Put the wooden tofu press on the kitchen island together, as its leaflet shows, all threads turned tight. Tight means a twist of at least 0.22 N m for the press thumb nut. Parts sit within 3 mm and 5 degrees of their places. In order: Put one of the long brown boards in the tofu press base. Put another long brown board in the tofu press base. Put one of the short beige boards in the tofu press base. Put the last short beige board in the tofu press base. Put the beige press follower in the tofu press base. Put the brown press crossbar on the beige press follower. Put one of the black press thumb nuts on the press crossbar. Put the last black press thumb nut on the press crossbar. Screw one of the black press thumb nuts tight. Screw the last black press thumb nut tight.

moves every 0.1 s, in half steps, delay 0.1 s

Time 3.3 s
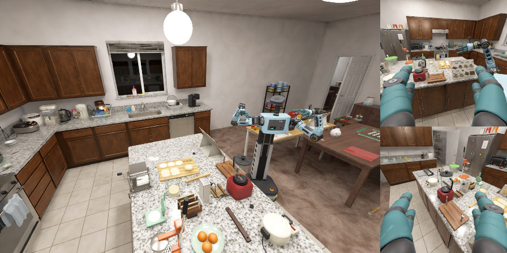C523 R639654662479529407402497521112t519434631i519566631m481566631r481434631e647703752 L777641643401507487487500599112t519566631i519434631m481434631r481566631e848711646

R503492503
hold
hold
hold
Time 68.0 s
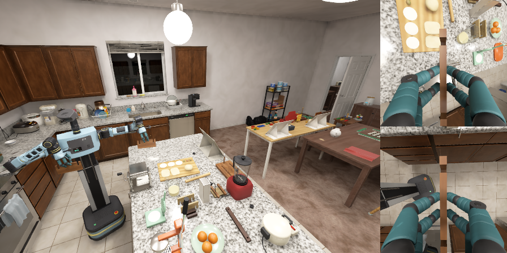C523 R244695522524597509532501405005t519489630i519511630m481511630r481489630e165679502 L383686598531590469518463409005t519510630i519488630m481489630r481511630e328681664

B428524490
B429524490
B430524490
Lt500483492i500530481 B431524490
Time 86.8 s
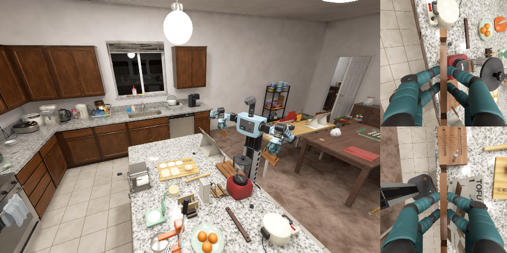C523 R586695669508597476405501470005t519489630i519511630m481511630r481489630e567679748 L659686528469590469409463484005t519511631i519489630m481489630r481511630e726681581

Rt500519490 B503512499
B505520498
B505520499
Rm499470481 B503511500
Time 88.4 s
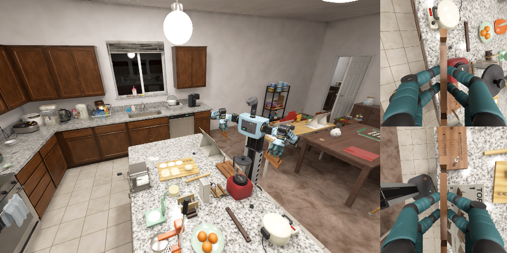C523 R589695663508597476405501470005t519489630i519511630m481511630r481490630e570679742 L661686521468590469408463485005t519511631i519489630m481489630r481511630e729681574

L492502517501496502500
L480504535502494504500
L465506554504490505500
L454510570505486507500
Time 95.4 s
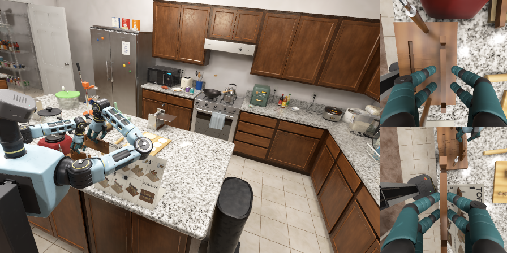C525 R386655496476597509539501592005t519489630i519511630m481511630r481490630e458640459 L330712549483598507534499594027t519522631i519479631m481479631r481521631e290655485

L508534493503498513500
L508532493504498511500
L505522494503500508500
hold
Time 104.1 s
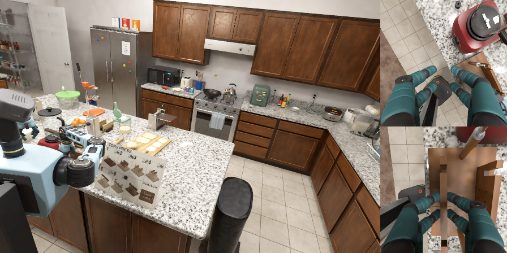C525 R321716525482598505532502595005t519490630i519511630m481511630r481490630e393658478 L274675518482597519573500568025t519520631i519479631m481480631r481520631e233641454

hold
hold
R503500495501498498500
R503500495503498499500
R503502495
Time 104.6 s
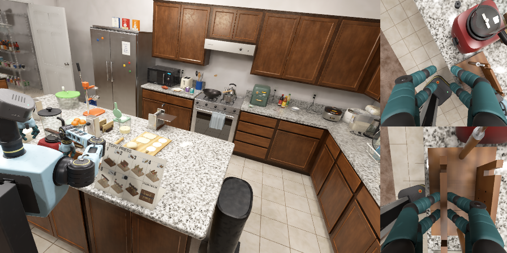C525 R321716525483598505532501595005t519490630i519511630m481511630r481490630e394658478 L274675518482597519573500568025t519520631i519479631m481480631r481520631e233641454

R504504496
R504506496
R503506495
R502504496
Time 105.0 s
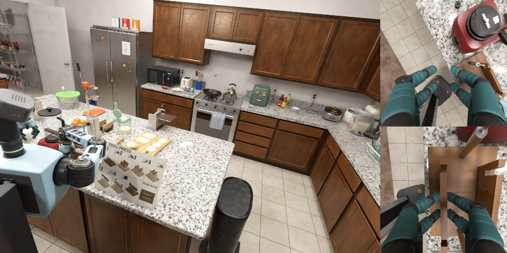C525 R321717524483598505531500595005t519490630i519511630m481511630r481490630e394658478 L274675518482597519573500568025t519520631i519479631m481480631r481520631e233641454

R503502499
R500502500
R498502499
R496502498
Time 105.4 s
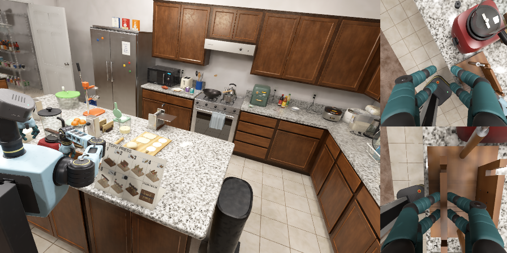C525 R321718525483598505532500595005t519490630i519511630m481511630r481490630e394658477 L274675518482597519573500568025t519520631i519479631m481480631r481520631e233641454

R497502496
R502504496501500503500
R504506496502500505500
R507508495503500508500
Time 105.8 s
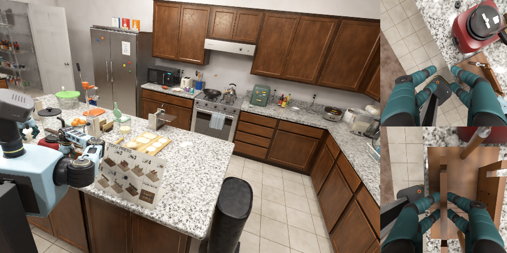C525 R321718525482598506532500595005t519490630i519511630m481511630r481490630e393659477 L274675518482597519573500568025t519520631i519479631m481480631r481520631e233641454

R509508496504500509500
R511508496504500511500 L502498496
R509508496503500508500
R509506496
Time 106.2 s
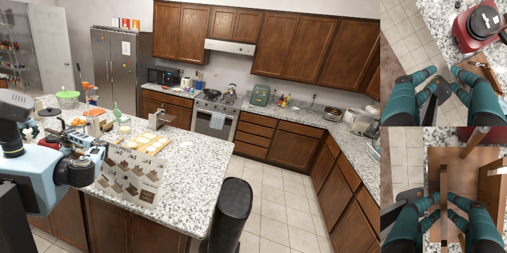C525 R322720524477597507532500595005t519490630i519511630m481511630r481490630e397660478 L274675518482597519573500568025t519520631i519479631m481480631r481520631e233641454

R506504496501500503500t499519491i500469481m500469481r500532478
hold
hold
R504500497
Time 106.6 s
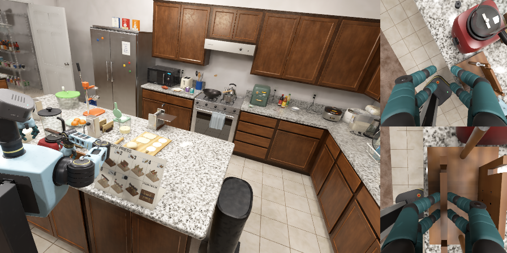C525 R322720524475597508532500595005t518490630i519511630m481511630r481490630e400661478 L274675518482597519573500568025t519520631i519479631m481480631r481520631e233641454

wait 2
Rt500510496i500484492m500484492r500517491
Rt500501500i500501500m500500499r500501500
Rt500498500i500502500m500502500r500498500
Rt500496500i500504500m500504500r500496500
Rt500494500i500505500m500505500r500494500
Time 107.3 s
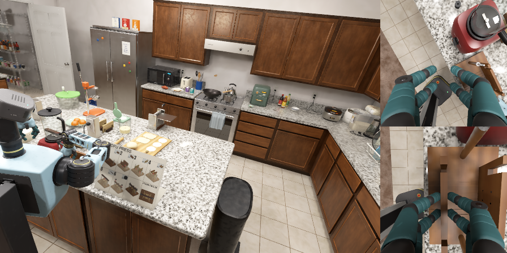C525 R322720524475597508532500595010t518488631i519514631m481514630r481488630e400661478 L274675518482597519573500568025t519520631i519479631m481480631r481520631e233641454

Rt500493500i500505500m500505500r500493500
Rt500496501r500496501
Rm500502501
R502488496 L494498499
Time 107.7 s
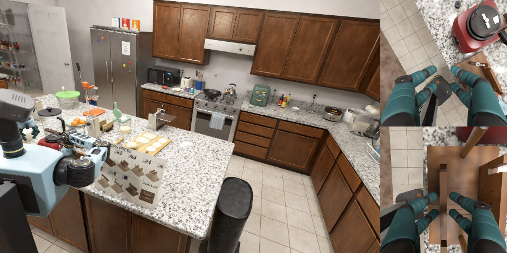C525 R322721524476597508532500595021t518481631i519519631m481519630r481482631e400661478 L274675518482597519573500568025t519520631i519479631m481480631r481520631e233641454

R502472496 L478498504
R502450496 L457498510
R501432498 L436498515
R507416499502502501500 L420498518
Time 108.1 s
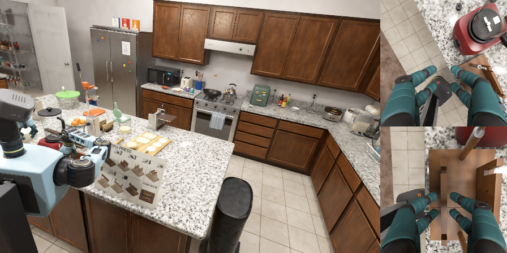C525 R322716524475597508532500595022t518481631i519519631m481519631r481481631e400660478 L270675519482597519573500568025t519520631i519479631m481480631r481520631e232641453

R514404498501502503500r500499500 L404496521
R534396499504506506500 L393496527
R558396500508510511500 L382496530
R582400501510516516500 L375496531
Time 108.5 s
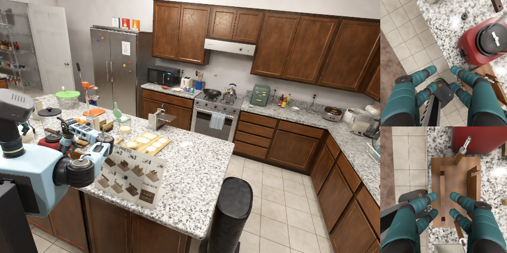C525 R325700524474596510534499594022t518481631i519519631m481519631r481481631e404653480 L253675524483597518574500568025t519520631i519479631m481480631r481520631e229642449

R599408503512518517500 L373496530
R606412504513520520500t500498500i500501501m500501500r500499500 L373494530
R608418503514520521500 L373496530e504494509
R610420504515522523500 L377496530e509490513
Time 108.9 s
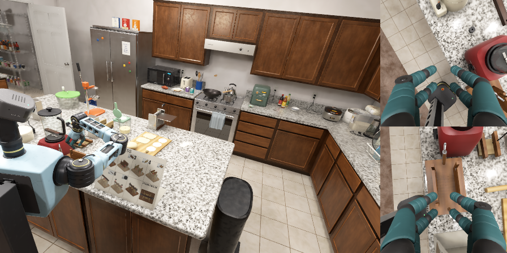C525 R342683526464591522545496589024t518480631i519520631m481520631r481480631e428649477 L230674530483597518574500568025t519520631i519479631m481480631r481520631e228642447

R612422504517524524500i500501500 L386496528
R613426507518526527500 L398496525
R613430507520528528500 L413496521
R608436507520528528500 L429496516
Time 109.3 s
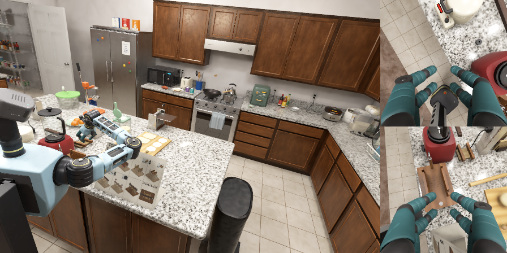C525 R357672527457583535556494583025t518479631i519521631m481520631r481480631e442648471 L213674535483597518574500568025t519520631i519479631m481480631r481520631e230641450

R604442507520528528500 L446496513
R595448507518528527500 L462496508
R586454507516526526500 L480496504
R575460506515522523500
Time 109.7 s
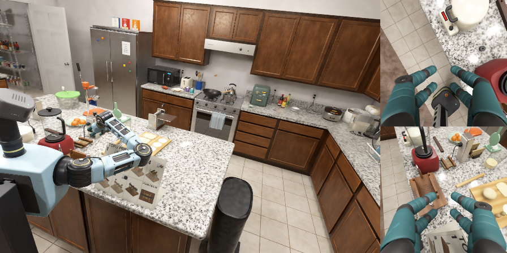C525 R374662529451571551569496572025t518479631i519521631m481520631r481480631e457649459 L204674537483597518574500568025t519520631i519479631m481480631r481520631e233639454

R564468505514520521500
R552474504513516515500
R541480503510512512500
R529484501507508508500
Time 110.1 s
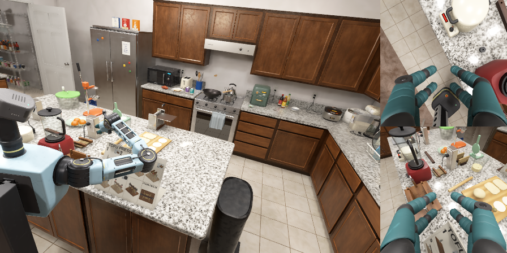C525 R384657530450561562577498563025t518479631i519521631m481520631r481480631e465650450 L204674537482597519573500568025t519520631i519479631m481480631r481520631e233639455

hold
hold
R504498497 L501498498
hold
hold
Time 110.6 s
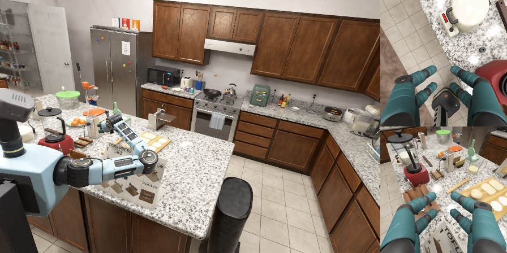C525 R386655531450558565579499561025t518479631i519521631m481520631r481480631e467650446 L203674537482597519573500568025t519520631i519479631m481480631r481520631e233639455

hold
B499497500
B496491499
B493483499
B491476499
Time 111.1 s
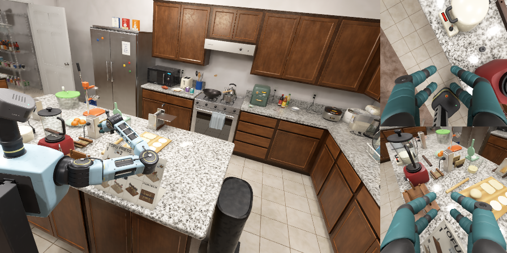C525 R388655530451558565579499561025t518479631i519521631m481520631r481480631e469649445 L205675537482597519574500568025t519520631i519479631m481480631r481520631e235639454

B489470498
B486464498
B484458498
L502500496 B482453497
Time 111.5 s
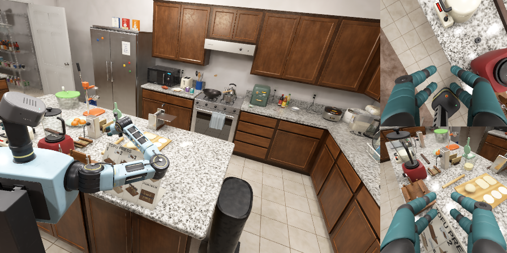C525 R403655523451558565579499561025t518479631i519521631m481520631r481480631e482649439 L220674531482597519574500567025t519520631i519479631m481480631r481520631e247639449

B480448496
B478444497
B477440497
B476437496
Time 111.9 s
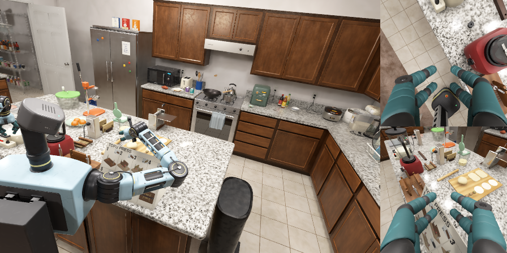C525 R427655513451558565580499560025t518479631i519521631m481520631r481480631e503649429 L244674523482597519575500567025t519520631i519479631m481480631r481520631e269639441

B475435496
B474434496
B474433496
B474433496
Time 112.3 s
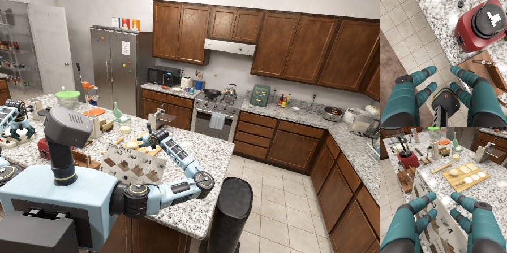C525 R456655500452558566581499559025t518479631i519521631m481520631r481480631e531649415 L274674512483597519575501566025t519520631i519479631m481480631r481520631e297639430

B474433496
B475434496
B476436496
B476439496
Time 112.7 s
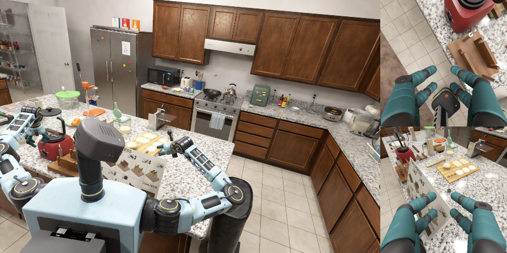C525 R486655486453558567581499558025t518479631i519521631m481520631r481480631e560649400 L303674500483597520576500565025t519520631i519479631m481480631r481520631e326639418

B477442497
B479446497
B481451497
B483456497
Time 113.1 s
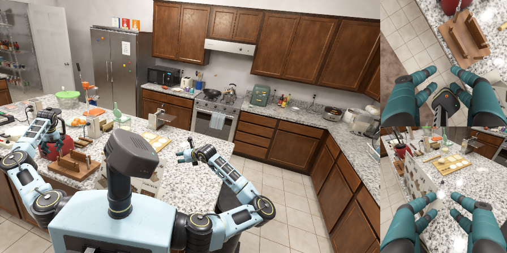C525 R511655473454558567582499557025t518479631i519521631m481520631r481480631e584650387 L329674489483597520577501564025t519520631i519479631m481480631r481520631e351639407

B486462498
B488468498
B490474498
B492480499
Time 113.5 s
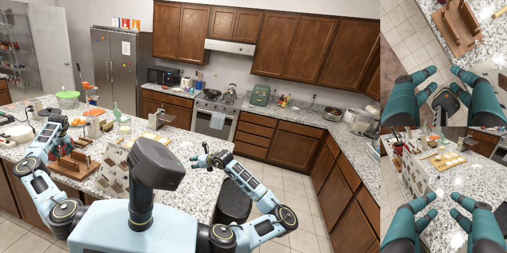C525 R529655465454558567582499557025t518479631i519521631m481520631r481480631e604650377 L346674483483597520577501563025t519520631i519479631m481480631r481520631e371639399

B495487500
hold
B500498500
B500496502
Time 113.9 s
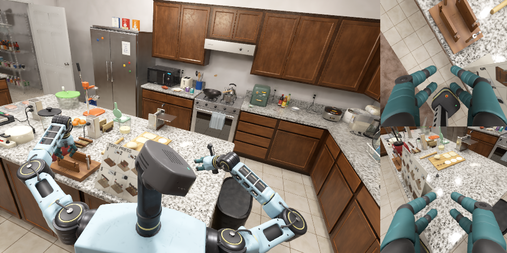C525 R532655463454558568582499557025t518479631i519521631m481520631r481480631e607650375 L350674481483597520577501563025t519520631i519479631m481480631r481520631e374639397

B500493504
B500489506
B500485508
B500482510
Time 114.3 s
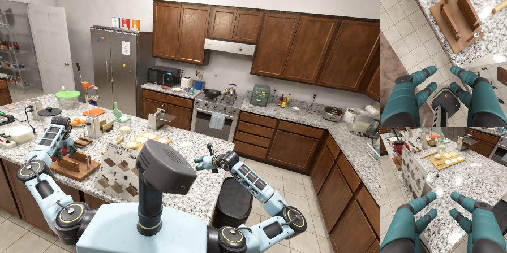C525 R532655464453558567582499558025t518479631i519521631m481520631r481480631e609649376 L350674479483597519576500564025t519520631i519479631m481480631r481520631e376639396

B500479512
B500475514
B500472515
B500469517
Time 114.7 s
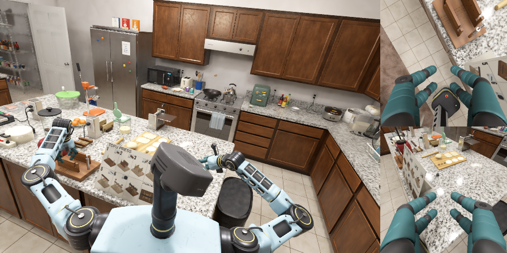C525 R537655465451558565579499561025t518479631i519521631m481520631r481480631e617650379 L354674473482597519574500567025t519520631i519479631m481480631r481520631e383639391

B500466519
B500462521
B501459522
B501457523
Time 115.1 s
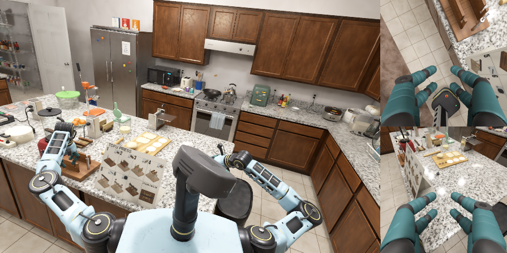C525 R545655466447558562576499565025t518479631i519521631m481520631r481480631e628650385 L362674463481597518570500572025t519520631i519479631m481480631r481520631e394639384

B500454525
B500451527
B501449528
B501447529
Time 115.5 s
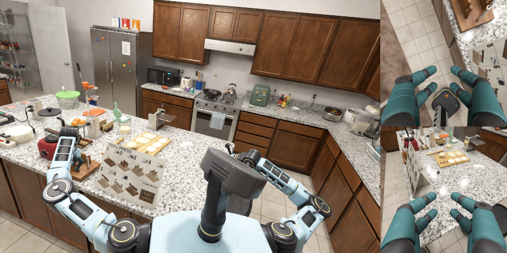C525 R556655469442558557570499572025t518479631i519521631m481520631r481480631e648650397 L374674450480597516563500577025t519520631i519479631m481480631r481520631e415639373

B501444531
B501441533
B501439533
B501438534
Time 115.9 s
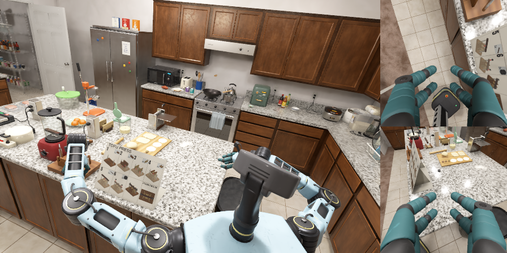C525 R566655473437558552563499577025t518479631i519521631m481520631r481480631e661650407 L386674439478597514556500583025t519520631i519479631m481480631r481520631e431639366

B502436535
B502434536
B502432537
B501431538
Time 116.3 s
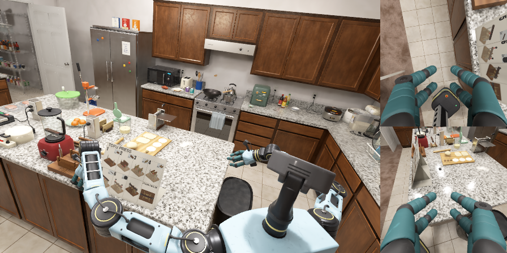C525 R578655479432558545555499584025t518479631i519521631m481520631r481480631e680650424 L403674426477597512547500588025t519520631i519479631m481480631r481520631e455639359

B502430539
B502429539
B502428540
B502427540
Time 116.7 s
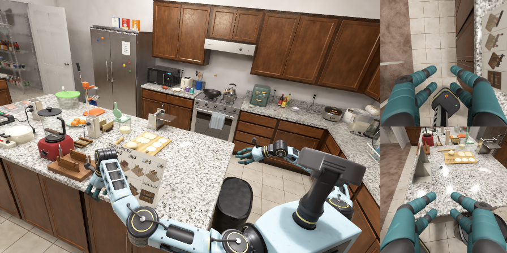C525 R591655487427558537544499590025t518479631i519521631m481520631r481480631e698650444 L424674414476597509537500593025t519520631i519479631m481480631r481520631e483639354

B502426540
B502426541
B502426541
B502426541
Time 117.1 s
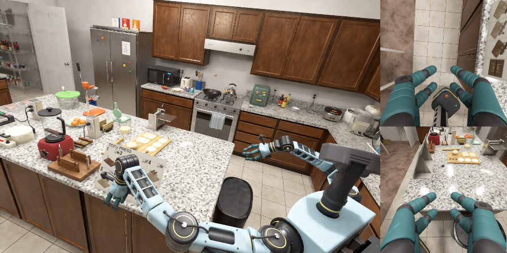C525 R603655498423558527533499594025t518479631i519521631m481520631r481480631e715650468 L446674404475597506525500597025t519520631i519479631m481480631r481520631e512639351

B502425541
B502425541
B502426540
B502427540
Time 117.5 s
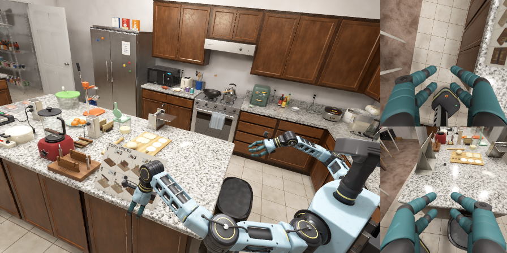C525 R614655509420558518521499598025t518479631i519521631m481520631r481480631e729650493 L470674397474597503513500599025t519520631i519479631m481480631r481520631e542639353

B502428540
B501428540
B501429539
B502430538
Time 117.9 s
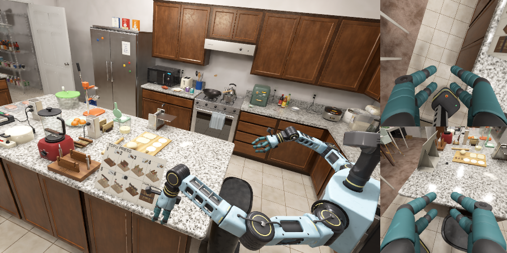C525 R625655523419558507508499600025t518479631i519521631m481520631r481480631e741650526 L496674393474597499499500600025t519520631i519479631m481480631r481520631e577639359

B502432537
B502433537
B501435536
B501436535
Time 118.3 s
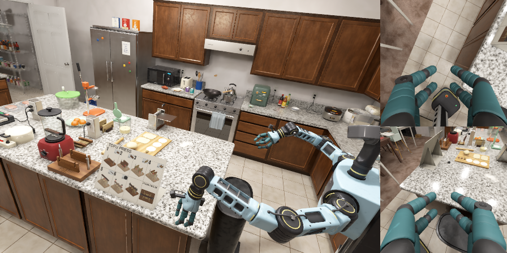C525 R631655535418558499498499600025t518479631i519521631m481520631r481480631e746650546 L516674392474597497490500599025t519520631i519479631m481480631r481520631e596639366

B501438534
B501440533
B501443532
B501445530
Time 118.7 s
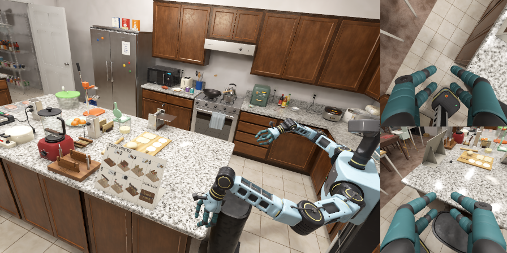C525 R636655547419558491488499599025t518479631i519521631m481520631r481480631e749650570 L536674393475597494480500598025t519520631i519479631m481480631r481520631e620639375

B501447529
B501450528
B501452526
B501455524
